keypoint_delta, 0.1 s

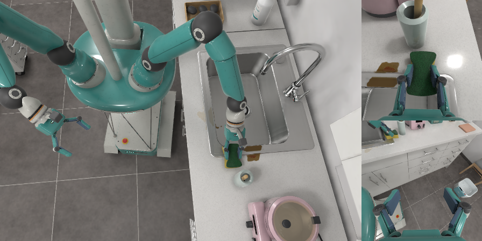R -333 795 218, 65 65 -40, -37 -18 -91, 96. L 219 980 215, 5 75 -66, -100 0 -8, 40. Camera 1920, 1 94 35, 100 -1 0

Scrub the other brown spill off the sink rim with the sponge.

R501500500500500499500500499 L526504502517501500507500507
